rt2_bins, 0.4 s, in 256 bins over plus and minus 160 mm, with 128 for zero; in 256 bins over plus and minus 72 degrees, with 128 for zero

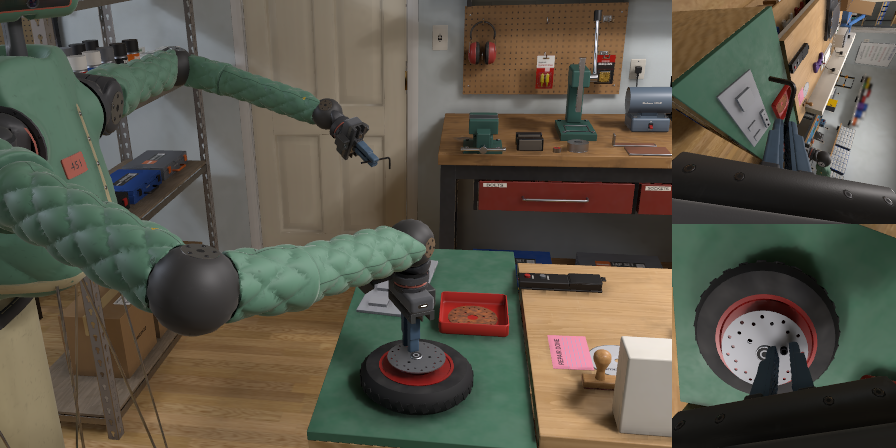R 812 -130 83, 0 0 -100, -39 92 0, 15. L 717 531 252, 63 -61 -48, 29 -40 87, 4. Base. Camera 798 -1341 809, -9 93 -37, 100 9 -4

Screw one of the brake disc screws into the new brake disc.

0 128 128 127 128 128 129 255 128 128 128 128 128 128 255 128 128 128
